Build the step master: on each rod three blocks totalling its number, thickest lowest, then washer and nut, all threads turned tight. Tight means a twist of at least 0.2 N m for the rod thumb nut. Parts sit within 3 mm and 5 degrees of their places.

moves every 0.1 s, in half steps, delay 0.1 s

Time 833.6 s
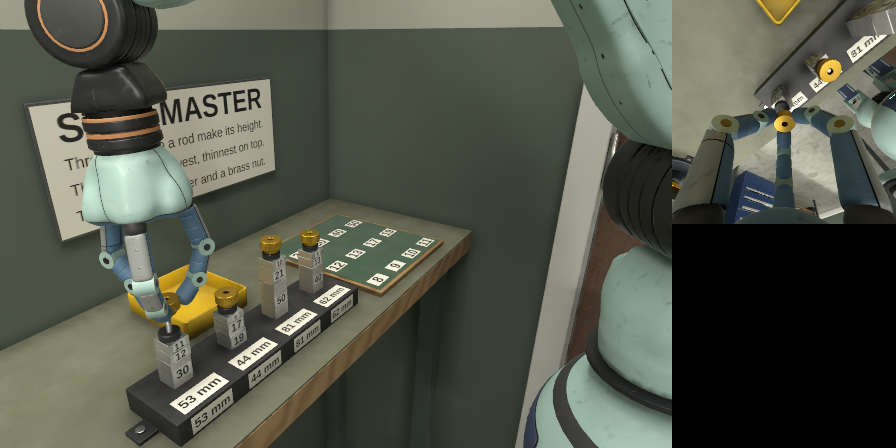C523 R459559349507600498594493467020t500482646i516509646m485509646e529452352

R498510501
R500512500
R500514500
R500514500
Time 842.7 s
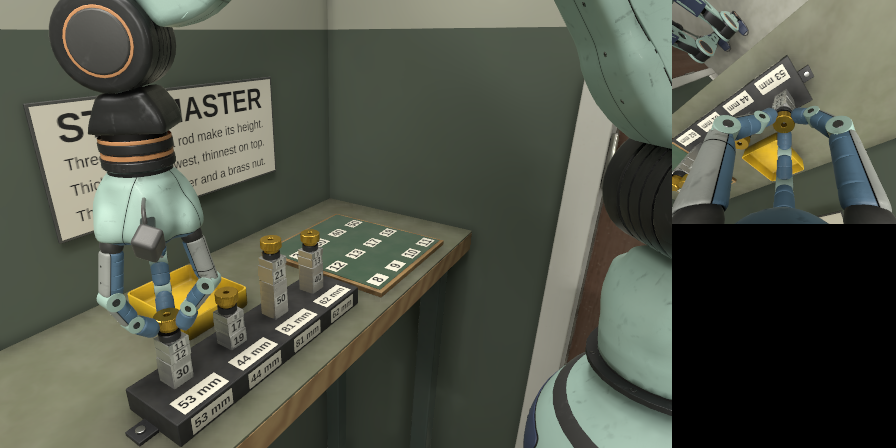C523 R459563349501600500403501526019t500483646i515509646m485510646e530451352

R500500500500618500500
R500500500500618500500
R500500500500620500500
R500500500500620500500
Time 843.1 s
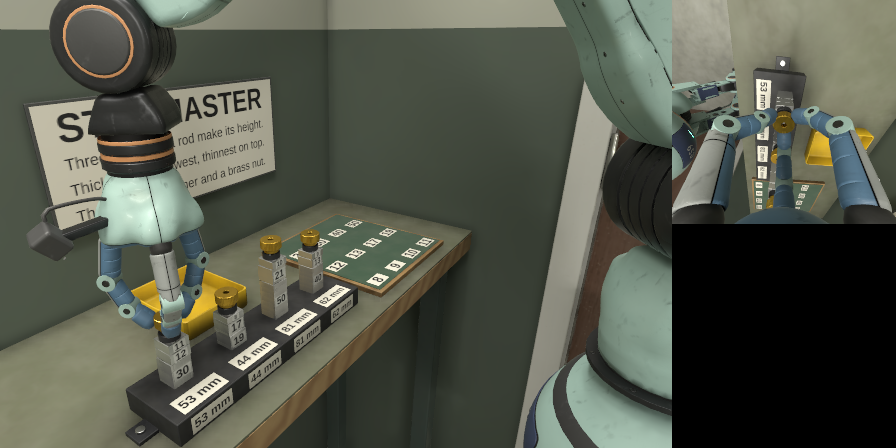C523 R459563349501600500459501591019t500483646i515509646m485509646e530451352

R500500500502620499500
R500500500502618499500
R500500500500618500500
R500500500500618500500
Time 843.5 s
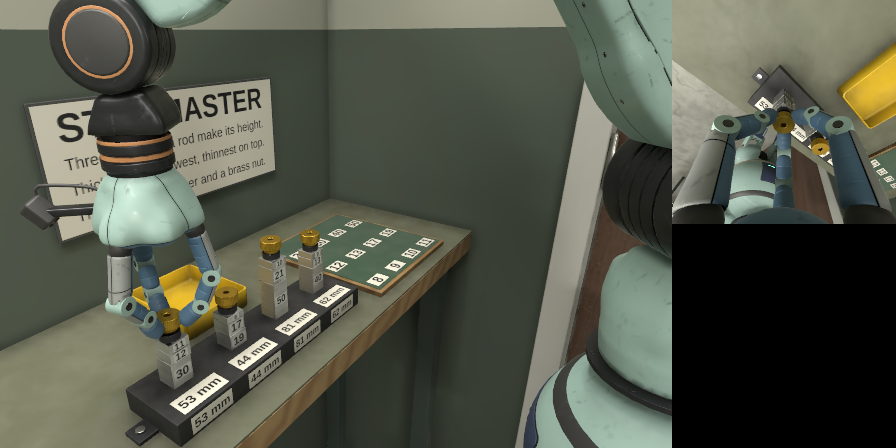C523 R459563349501600500546499589019t500483646i515509646m484509646e530452352

R500500500500612500500t500510495i488492493m510492494
R500500500500582500500t500504498i496497498m504497498
R500500500500542500500t500499500i501501500m499500500
R500500500500506500500t500497500i502502500m497501500
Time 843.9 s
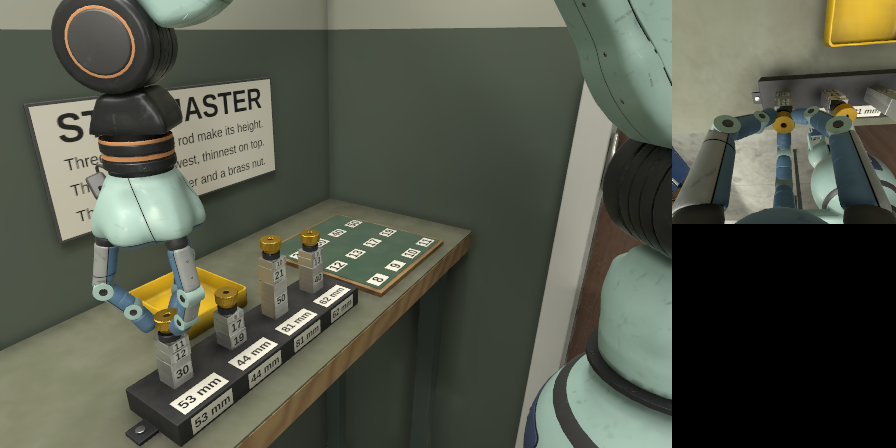C523 R459563349501600500595500531020t500482646i515509646m484509646e530451352

R500500500500478500500t500495500i504503500m496502500
R500500500500438500500t500494500i505503500m495503500
R500500500500402500500t500496500i504502500m497502500
R500500500500388500500i502500500
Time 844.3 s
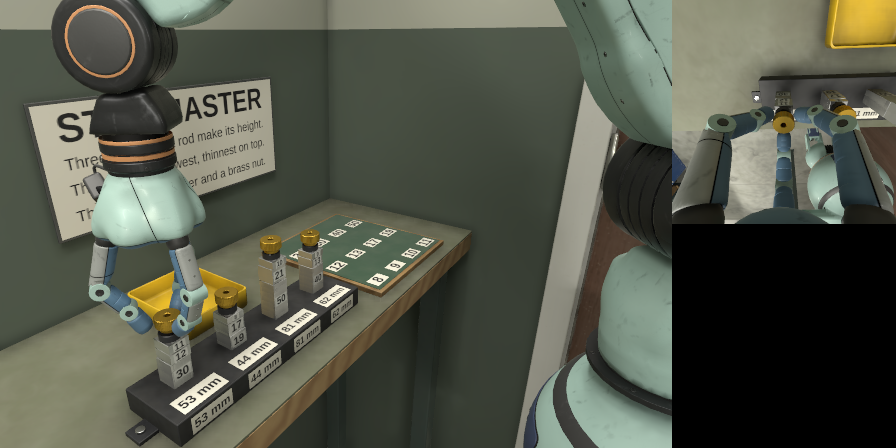C523 R459563349501600500588500547030t500477647i519512647m480511646e530451352

R500500500500384500500
R500500500500382500500
R500500500500384500500
R500500500500384500500
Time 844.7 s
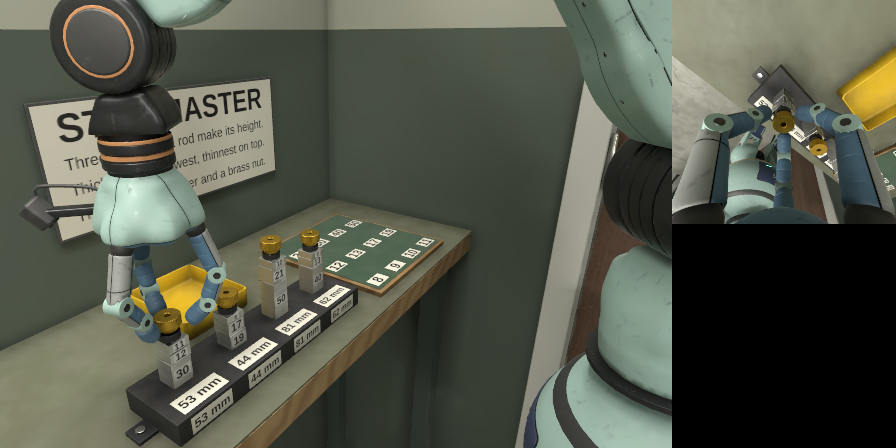C523 R459563349501600500522500597033t500475647i521512647m479512646e530451352

R500500500500384500500
R500500500498384501500
R500500500498386501500
R500500500500384500500
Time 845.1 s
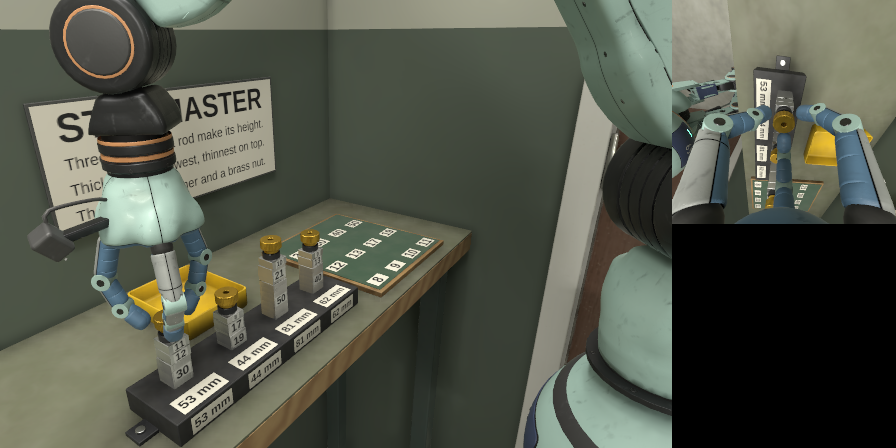C523 R459563349501600500439500580033t500475647i521512647m479512646e530451352

R500500500500384500500
R500500500500384500500
R500500500500384500500
R500500500500386500500
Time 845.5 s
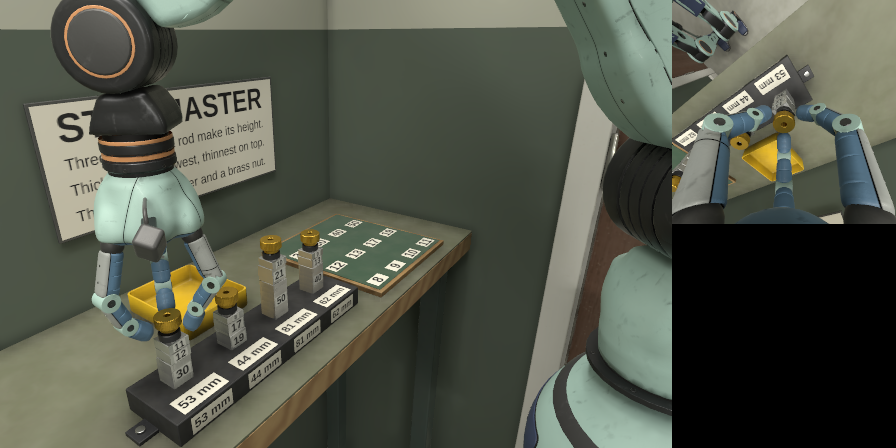C523 R459563349501600500400501504033t500475647i521512647m479512646e530451352

R500500500500384500500
R500500500500384500500
R500500500500384500500
R500500500500386500500
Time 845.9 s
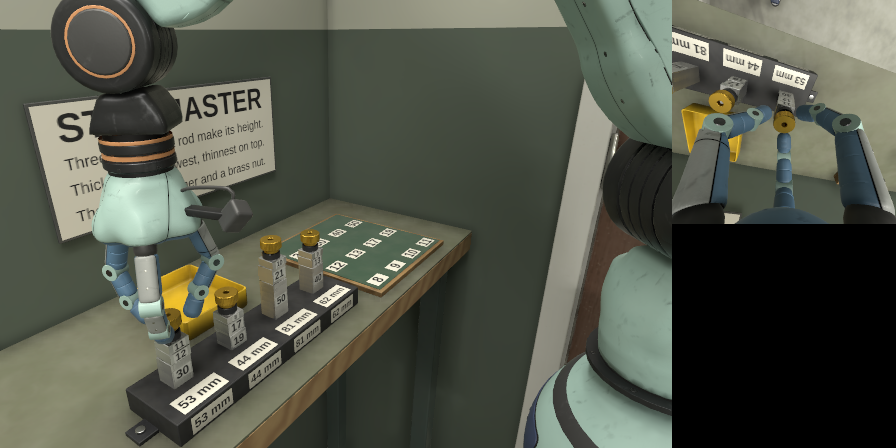C523 R459563349501600500433500426033t500475647i521512647m479512646e530451352

R500500500500384500500
R500500500500382500500
R500500500500386500500
R500500500500386500500
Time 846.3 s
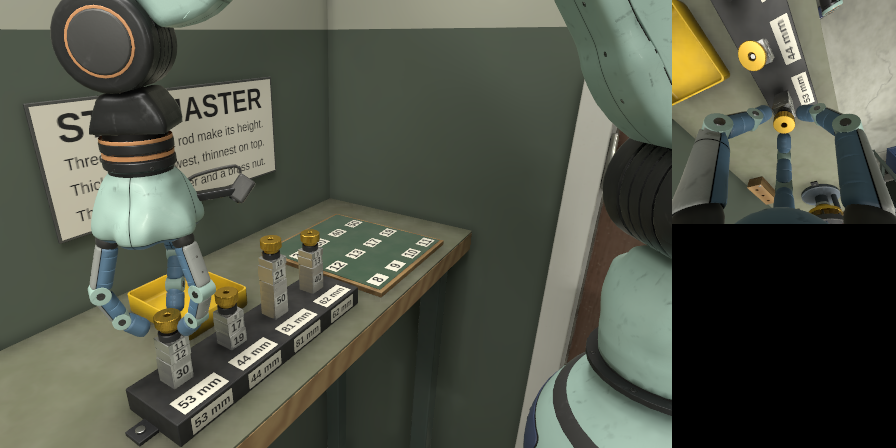C523 R459563349501600500513500401033t500475647i521512647m479512646e530451352

R500500500500384500500
R500500500500384500500
R500500500500392500500t500505500i496498500m503498501
R500500500500420500500
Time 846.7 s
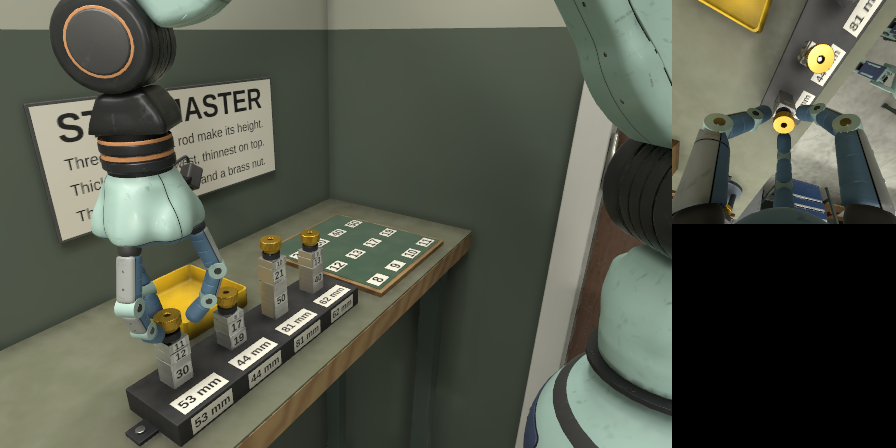C523 R459563349501600500584499446033t500475647i521512647m479512646e530451352

R500500500500452500500t500505500i496498500m504498500
R500500500498478501500t500505500i495497500m505497500
Rt500501500m505497500
R500500500500500500500t500499500i495497500m505497500
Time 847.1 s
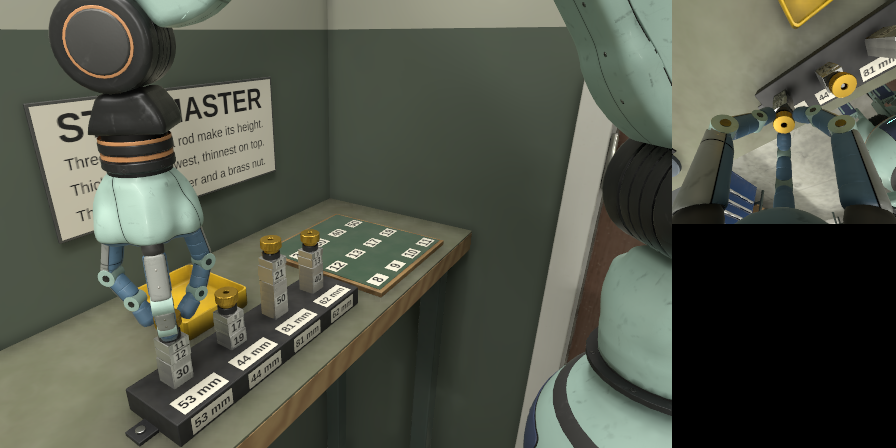C523 R459563349501600500599499485023t500481647i517510647m483510647e530451352

Rt500505498i496498498m505497497
R500500500500508500500t500511496i490494494m510494494
R500500500500550500500t500515493i484491490m516491490
R500500500500594500500t500514493i484491490
